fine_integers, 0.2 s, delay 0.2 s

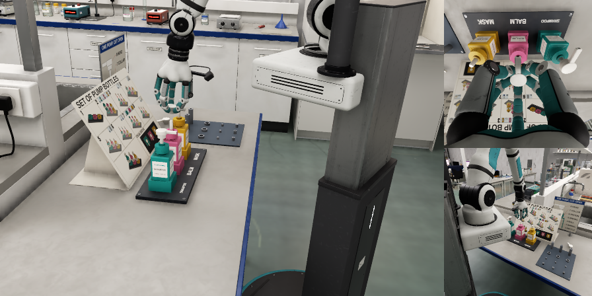R 414 263 221, 12 7 -99, 38 92 11, 24, tips 0 -19 145, 19 -6 145, 12 16 146, -12 16 145, -18 -6 145. Base. Camera -443 1093 633, 56 -71 -42, -77 -63 4
41446,26347,22118,5967,29780,1455,2385,0,-1911,14513,1903,-592,14537,1225,1648,14580,-1173,1636,14546,-1830,-585,14549,0,0,0

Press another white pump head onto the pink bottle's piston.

41126,26231,19720,6000,29241,2076,936,0,676,12724,-1697,614,11542,-1276,-1455,11378,1305,-1375,11356,1761,593,11560,19,-7,-1
